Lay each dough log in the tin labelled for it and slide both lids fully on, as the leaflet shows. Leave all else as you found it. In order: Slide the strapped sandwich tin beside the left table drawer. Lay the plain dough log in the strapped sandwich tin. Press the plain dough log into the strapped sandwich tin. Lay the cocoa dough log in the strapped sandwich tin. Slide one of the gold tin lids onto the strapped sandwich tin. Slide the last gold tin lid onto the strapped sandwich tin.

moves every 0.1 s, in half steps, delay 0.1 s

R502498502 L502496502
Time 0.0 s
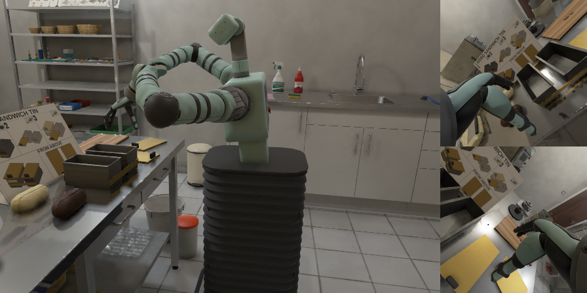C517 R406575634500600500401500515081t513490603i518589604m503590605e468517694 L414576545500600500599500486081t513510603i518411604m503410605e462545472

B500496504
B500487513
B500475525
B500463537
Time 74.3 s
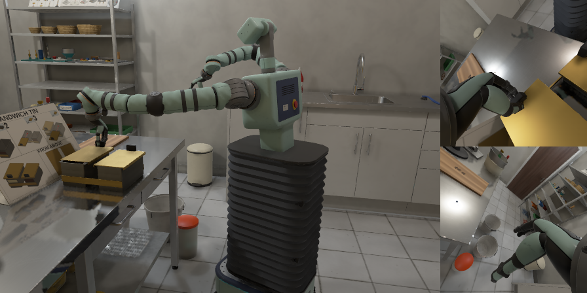C517 R468575724500600500417500556081t513490603i518589604m503590605e550517751 L374609599493593465480464409009t513471604i518449605m504449604e440560576

L499496480
L500496482
L502498488
L503498494t500492498i499507498m500504498
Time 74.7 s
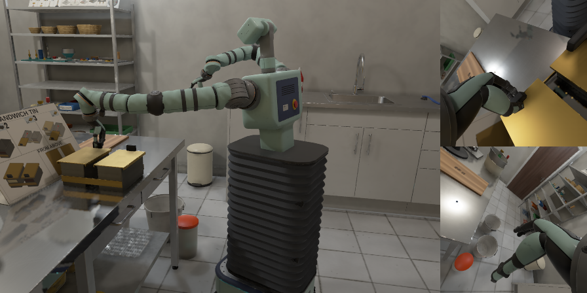C517 R468575724500600500417500556081t513490603i518589604m503590605e550517751 L373609594493593465480464409009t513470604i518449605m504448605e440560576

Lt500498499i500503499m500502499
Lt500501500i500501500m500501500
Lt500502500i500500499m500499500
Lt500503500i500499500m500499500
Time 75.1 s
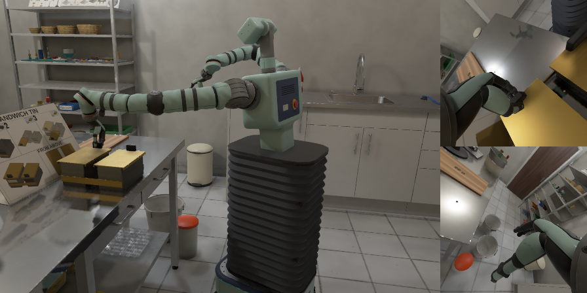C517 R468575724500600500417500556081t513490603i518589604m503590605e550517751 L373609594493593465480464409012t513471604i518447606m504447605e440559576

Lt500503500i500499499m500498499
Lt500506500i500496500m500495500
Lt500506500i500496499m500494500
Li499496500m500494501
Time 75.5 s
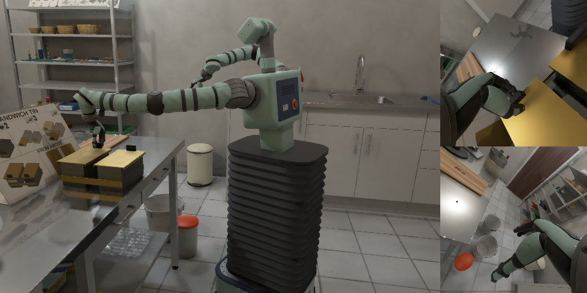C517 R468575724500600500417500556081t513490603i518589604m503590605e550517751 L373609593493593464480464409020t513476604i518443605m504443604e440559576

Lm500499501
Li500500501
Li500501500m500502500
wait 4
L506494501
hold
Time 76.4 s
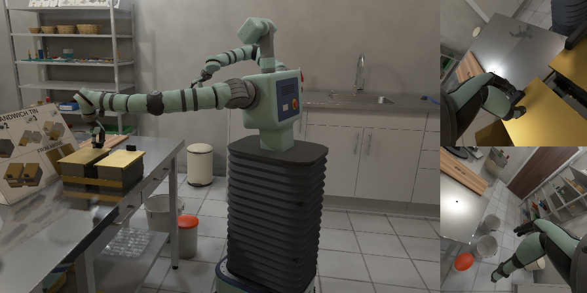C517 R468575724500600500417500556081t513490603i518589604m503590605e550517751 L373609593493593464480464409025t513479604i517442605m504441605e440559576

hold
hold
L506476499
L506452503
